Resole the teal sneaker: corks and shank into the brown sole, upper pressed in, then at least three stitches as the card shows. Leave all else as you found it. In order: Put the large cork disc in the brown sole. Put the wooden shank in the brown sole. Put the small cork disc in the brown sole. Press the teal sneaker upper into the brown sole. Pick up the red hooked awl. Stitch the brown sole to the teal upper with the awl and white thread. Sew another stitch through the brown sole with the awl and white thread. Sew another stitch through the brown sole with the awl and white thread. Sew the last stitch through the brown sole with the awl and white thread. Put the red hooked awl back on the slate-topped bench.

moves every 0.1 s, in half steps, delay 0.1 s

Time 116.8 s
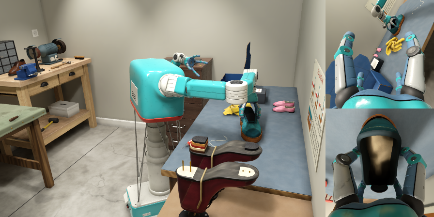C521 R605648593497598482561487422096t500443624i554500623m500553623r447500623e573596538 L549606715559516421420510442126t500573623i573500623m500427623r427500623e476654772

Rt500523500i463499494m500465494r536499494 L503496493494500509500t500495500i495500500m500505500r505500500
Rt500507500i489500500m500489500r511500500 L506494488486502519500t500488500i488500500m500512500r512500500
Rt500499500i501500500m500501500r499500500 L513494476479504534500t500488500i488500500m500512500r512500500
Rt500498500i502500500m500502500r498500500 L517496469474504547500t500490500i489500500m500511500r511500500
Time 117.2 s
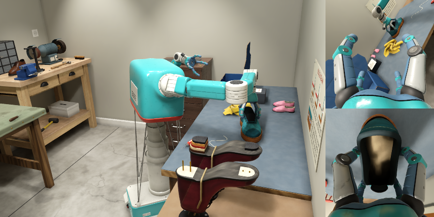C521 R605648593497598482561487422098t500442624i556500623m500554623r446500623e573596538 L550606713557517420419498442115t500564624i564500624m500436624r436500624e478653772

Rt500497500i502500500m500503500r497500500 L520496462471502556500t500494500i489500500m500511500r511500500
R500492500t500496500i503500500m500504500r496500500 L519496458470502562500t500495500i489500500m500511500r511500500
R500472500t500489499i513500500m500513500r486500500 L519496453472502565500t500495500i489500500m500511500r511500500
R500446500t500486499i516500500m500517500r482500500 L519496453475502566500t500494500i489500500m500511500r511500500
